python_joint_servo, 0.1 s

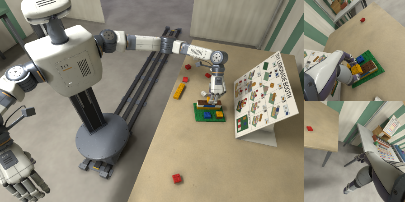R joints 76 59 -41 109 -112 100 -142, 540 -315 273, 0 0 -100, 100 0 0, 96, tips 15 -12 123, 21 106 124, 4 106 125, -13 107 122, -28 104 102. L joints 63 61 -47 60 99 -76 -52, 610 494 81, -1 -1 -100, -74 68 0, 26, tips 16 -26 124, 23 -67 125, 7 -66 125, -10 -43 56, -22 -41 51. Torso joints 582. Base. Camera 922 -151 838, -52 40 -76, 64 77 -3
right.servo_j([1.325, 1.024, -0.708, 1.910, -1.952, 1.748, -2.484])
right.gripper.move(0.096)
right.move_thumb(0.015, -0.012, 0.123)
right.move_index(0.021, 0.106, 0.124)
right.move_middle(0.004, 0.106, 0.125)
right.move_ring(-0.013, 0.107, 0.122)
right.move_little(-0.028, 0.104, 0.102)
left.servo_j([1.094, 1.066, -0.822, 1.040, 1.721, -1.323, -0.900])
left.gripper.move(0.026)
left.move_thumb(0.016, -0.026, 0.124)
left.move_index(0.023, -0.067, 0.125)
left.move_middle(0.007, -0.066, 0.125)
left.move_ring(-0.010, -0.043, 0.056)
left.move_little(-0.022, -0.041, 0.051)
torso.move(0.582)
base.move(0.000, 0.000, 0.000)

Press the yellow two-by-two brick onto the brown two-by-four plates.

left.servo_j([1.093, 1.066, -0.822, 1.041, 1.721, -1.322, -0.898])
left.gripper.move(0.011)
left.move_thumb(0.018, -0.052, 0.114)
left.move_index(0.022, -0.053, 0.121)
left.move_middle(0.006, -0.051, 0.119)
left.move_little(-0.021, -0.041, 0.051)
